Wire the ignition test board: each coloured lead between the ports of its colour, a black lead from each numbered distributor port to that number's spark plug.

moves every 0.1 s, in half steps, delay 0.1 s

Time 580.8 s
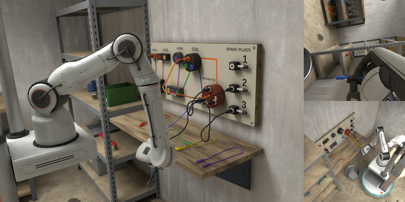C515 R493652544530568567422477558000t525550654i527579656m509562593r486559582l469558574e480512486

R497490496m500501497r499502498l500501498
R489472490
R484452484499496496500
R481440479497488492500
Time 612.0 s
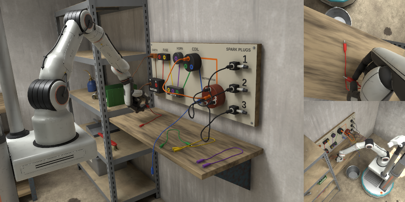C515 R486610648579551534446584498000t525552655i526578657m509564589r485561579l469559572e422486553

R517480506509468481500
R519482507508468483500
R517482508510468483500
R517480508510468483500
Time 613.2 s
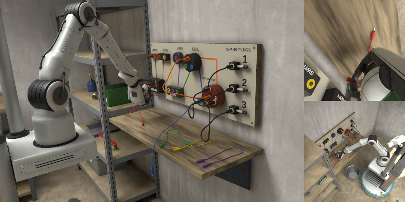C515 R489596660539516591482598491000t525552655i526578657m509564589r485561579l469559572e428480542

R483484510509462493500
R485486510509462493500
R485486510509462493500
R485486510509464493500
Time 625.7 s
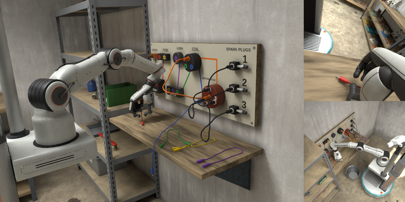C515 R477626639510599492401509491006t524547655i525587657m509561605r486557594l470556584e449528568

hold
R497498496502502498500
hold
hold
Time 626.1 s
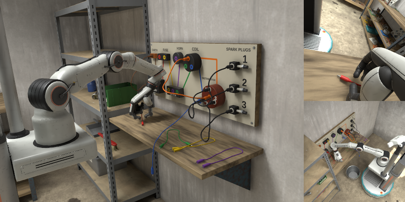C515 R477628639510599491401509493006t524547655i525587657m509561605r486557594l470556584e449532569

R496504487498500500500
R493510479496500501500
R491514475496500501500
R493516477
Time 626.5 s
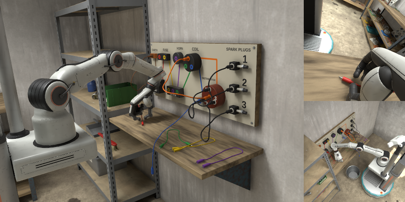C515 R477630637509599489401509492006t524547655i525587657m509561605r486557594l470556584e449531568

R494518483498500500500
R497518490
R499516494
R499510494
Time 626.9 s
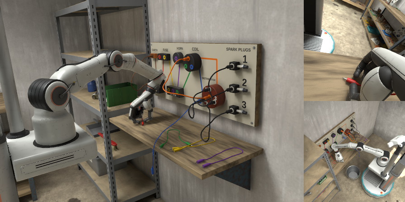C515 R476634635509599487401508492006t524547655i525587657m509561605r486557594l470556584e449531568

R499504494
hold
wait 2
Rt500505500i500495500
hold
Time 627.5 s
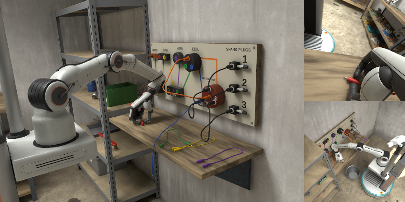C515 R477635635509599488401509492006t524547655i525587657m509561605r486557594l470556584e450532568

Ri500495500
Rt500503500i501495500
Rt500503500i501495500
Rt500498500i500499500
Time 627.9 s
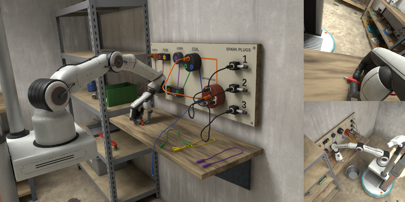C515 R477635635509599488401509492000t524551655i526581657m509561605r486557594l470556584e450532568

Rt501508495i501491494m500500498r500500498l500500499
Rt502517490i503483489m500500496r500500496l500500496
Rt504525486i505477485m500500495r500500496l501500496
Rm500500495r500500496l501501496
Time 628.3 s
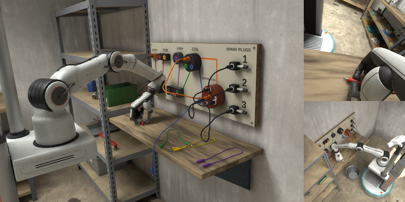C515 R477635635509599488401509492000t524552654i526579655m509561602r486557591l470556582e450532568

Rt504525487i505478487m500500495r500500496l501501496
Rm500500496r500501496
Ri505477486m500500496r500501496l500501497
Rm500500496r500501496l500501497
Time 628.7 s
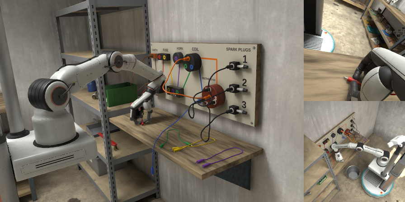C515 R477635635509599488401509492000t525553654i526579656m509562596r486557586l470557578e450532568

hold
Rm500500496r500501496l500501497
hold
Rm500501497r500501497l500501498
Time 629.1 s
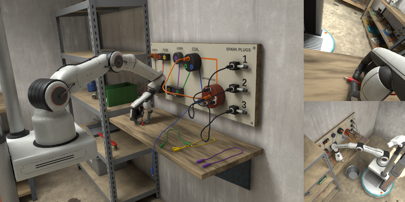C515 R477635635509599488401509492000t525553654i526579656m509562592r486558582l469558574e450532568

Rm500502498r499502498
R493488493
R487470490
R489452494504494497500
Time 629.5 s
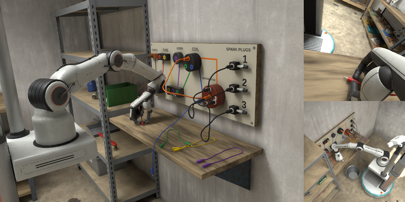C515 R476633634509599488401508492000t525553654i526579656m509564589r486560580l469559573e449530568

R494444499511484493500
R503446506515476490500
R510450513518472488500
R516456518518472486500
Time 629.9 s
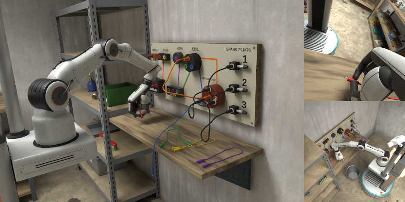C515 R476622636516599498403516480000t525553654i526579656m509564589r486560580l469559573e446518566

R521458523518470486500
R523458523520470487500
R523458521520470487500
R521456521520470485500
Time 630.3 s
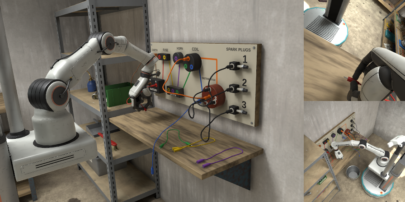C515 R482613643524596517412529463000t525553654i526579656m509564589r486560580l469559573e442510564

R519454521520470485500
R516454518518470486500
R510452513518470486500
R505450511520472487500
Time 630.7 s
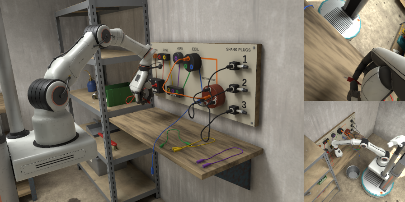C515 R486602649527588539428545448000t525553654i526579656m509564589r486560580l469559573e438500559

R501444510520470485500
R499444508520470487500
R497446506520472487500
R497446506518472486500
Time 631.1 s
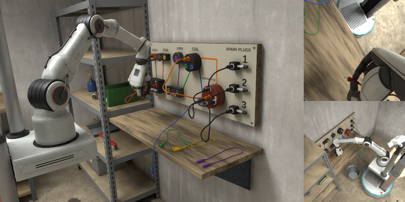C515 R486591653526579555443559442000t525553654i526579656m509564589r486560580l469559573e435491553

R495444507518470486500
R497444508520470487500
R499444506520470487500
R499444506520470487500
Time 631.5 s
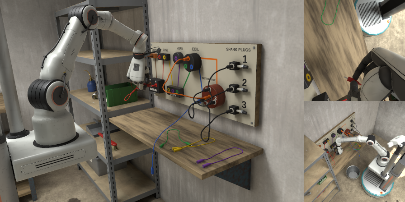C515 R485579656519567571464572441000t525553654i526579656m509564589r486560580l469559573e430483545

R499444508520470487500
R499444510518470486500
R499446510518472486500
R499446510520472487500
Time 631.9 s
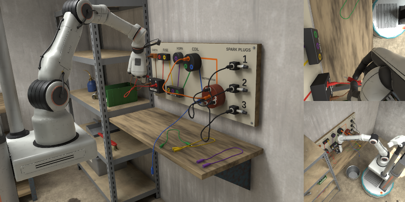C515 R485566659507555583485583446000t525553654i526579656m509564589r486560580l469559573e427477538

R499446508520470487500
R501446508520470487500
R501448510520470487500
R505450511520472487500
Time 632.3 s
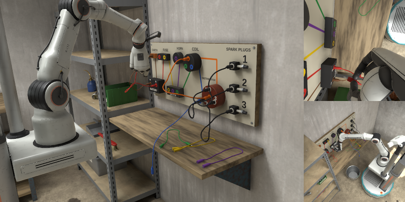C515 R484554662493542590504591458000t525553654i526579656m509564589r486560580l469559573e425474533

R509454511518474488500
R512462514513480492500
R520468519507488495500
R518476515504494497500
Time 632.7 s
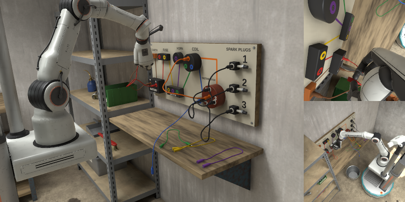C515 R485545666480533592517594470000t525553654i526579656m509564589r486560580l469559573e427474531

R509488505
hold
hold
hold
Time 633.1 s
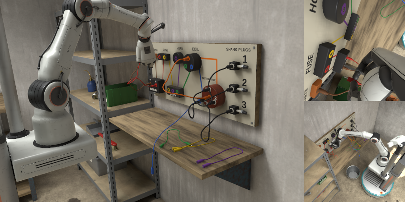C515 R487543668478532592519594471000t525553654i526579656m509564589r486560580l469559573e429475533

hold
hold
R517500508
R534500519500500502500
R541502522
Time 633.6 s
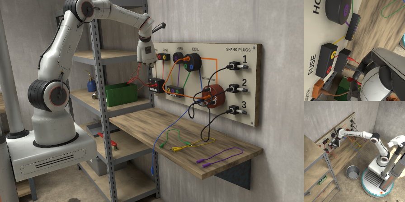C515 R490542670479532592519594471000t525553654i526579656m509564589r486560580l469559573e429476534

R538500517
R529498512
R517498508
hold
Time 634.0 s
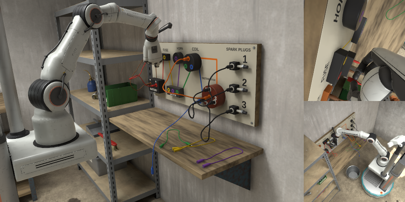C515 R497543674478533592518594471000t525553654i526579656m509564589r486560580l469559573e436482540

hold
R499498496
hold
hold
hold
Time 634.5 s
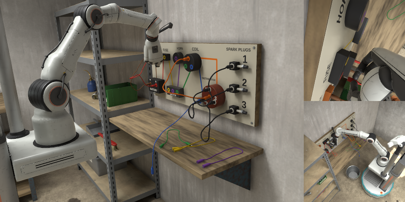C515 R498543674478532592518594471000t525553654i526579656m509564589r486560580l469559573e436483541

Rt504524485i505478486r500502499
R502498498
R506498499
R508498501
R506498501
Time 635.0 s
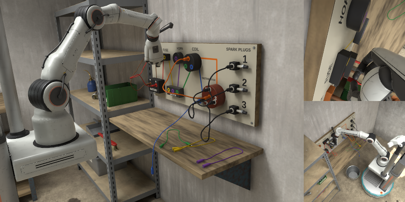C515 R499543675478532592518594471000t525553654i526579656m509564589r486561579l469559573e437483541

R504498499
R504498499
R504498499
R504500499
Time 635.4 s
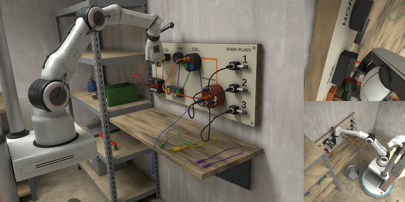C515 R500543676478532592518594471000t525553654i526579656m509564589r486561579l469559573e438485542

hold
hold
R502498498
hold
hold
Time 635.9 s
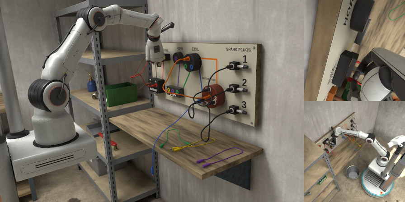C515 R500543676478532592518594471000t525553654i526579656m509564589r486561579l469559573e438485543

R503498496499498504500
R505496495497494506500
R508496497495492505500
R510496499497494506500
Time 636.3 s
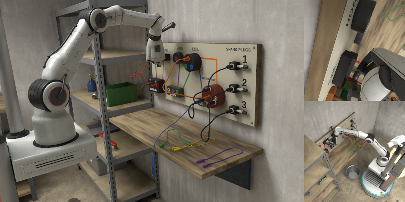C515 R500542676475533591516594470000t524554654i526579656m509564589r486561579l469559573e440487544

R512496502499496504500
R510498501
R512498504
R514498504
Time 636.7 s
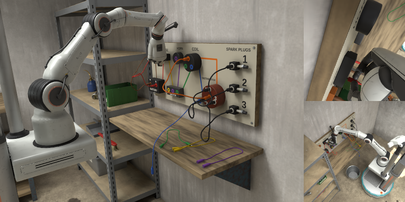C515 R502542676472534590515594469000t524554654i526579656m509564589r486561579l469559573e443491546

R514498504t505523487i505476485
R515498506
hold
hold
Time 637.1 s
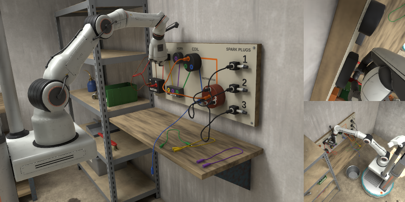C515 R503542677472534590515594469000t522554654i526579657m509564589r486561579l469559573e444493547

hold
R506498499t504518490i504482489
R502498498t501506497i501493497
R500498498t500499500i501500500
R501498496t500499500i500501500
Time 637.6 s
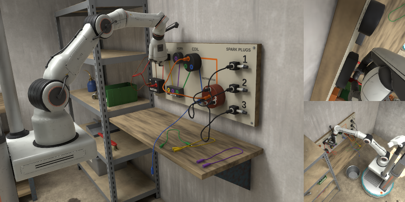C515 R503542677473534590515594469000t522553654i526579657m509564589r486561579l469559573e444492547

R498498498t501498500i500502500
R496500497t501498500i500502500
Rt501494500i499507500m500499502r500499502l500499502
R495498493t501489501i498513500m500499508l500500504
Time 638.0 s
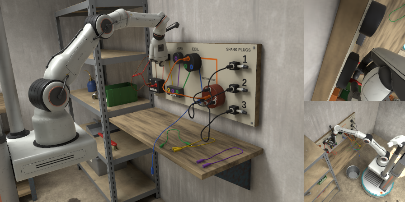C515 R503542677472534590515594469000t523551654i526582657m509564589r486561579l469559573e444492547

R492496481500502502500t501490501m500499508r500497508l500499505
R488492466499504504500m500500509r500498505l501499504
R478486451497512510500i500501500m500500508r500498509l502497507
R469486445496518516500m500499507r500499507
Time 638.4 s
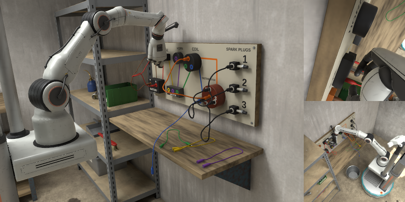C515 R502541673474533591512594469016t524540655i524594657m509562599r486558586l469558578e442489545

R453488443493524519500r500499506l501498504
R443494446493528523500m500500502r500500503l500500502
R432494451493528525500l500500502
R429498454493526523500r500500501
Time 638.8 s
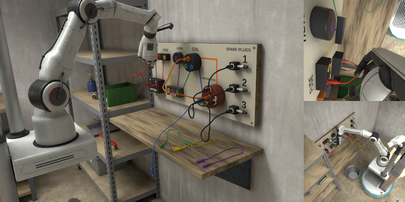C515 R492540662487534593491593465016t524540655i524593657m509562605r486557593l470556583e433477534

R427498456493528523500
R427498456493528525500
R427496456493526525500
R431498456493526525500
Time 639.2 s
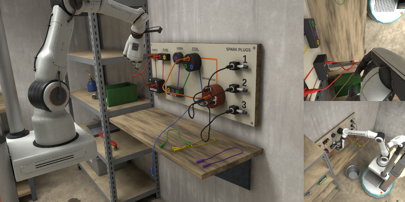C515 R477539653501537593467588465016t524540655i524593657m509562605r486557594l470555585e422469524

R440504454493526525500
R446510448493526525500
R465516443493526523500
R480524439493528525500
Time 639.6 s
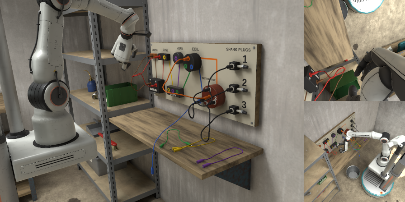C515 R466541643514543589446579471016t524540655i524593657m509562605r486557594l470556585e413465514

R495532435493528525500
R501536434493528525500
R505536432493528523500
R505536430493528523500
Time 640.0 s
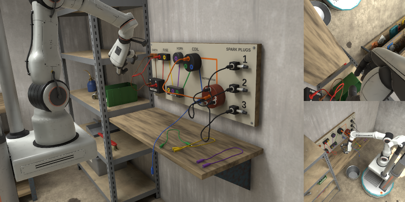C515 R466549629524551583427566481016t524540655i524593657m509562605r486557594l470556585e409463506

R505536430493528525500
R507536434495528524500
R507538430493528523500
R507538430493528523500
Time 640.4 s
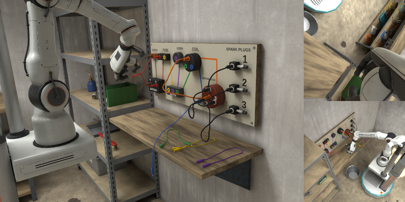C515 R468557614531559574414551496016t524540655i524593657m509562605r486557594l470556585e406463502

R507538432493528523500
R507536434493528523500
R507536432493528523500
R507536430493530523500
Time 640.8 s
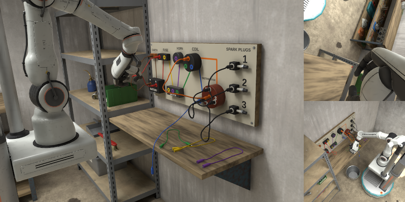C515 R470566599535568564407535513016t524540655i524593657m509562605r486557594l470556585e404462499

R507538432493530523500
R509538435493528523500
R509538433493528523500
R509538431493530523500
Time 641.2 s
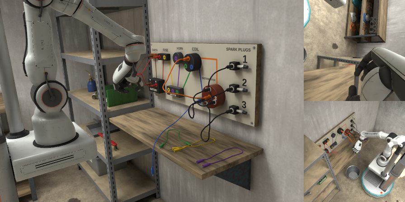C515 R472575584534577553407519532016t524540655i524593657m509562605r486557594l470556585e404462498

R509538433491528521500
R509538431491528523500
R509536433493528523500
R509538433493530521500
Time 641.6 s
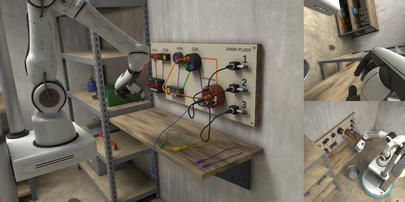C515 R474583570530586542414505551016t524540655i524593657m509562605r486557594l470556585e407462499

R509540431491530523500
R511540433491528523500
R513540431491530523500
R511540431491530523500
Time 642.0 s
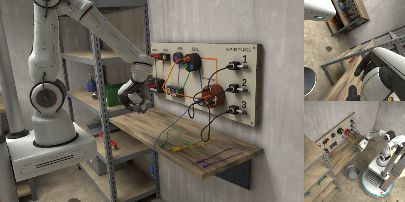C515 R476592555522592532427494568016t524540655i524593657m509562605r486557594l470556585e413463499

R511538433491528521500
R511540431491528521500
R511538431493528521500
R513538433493528523500
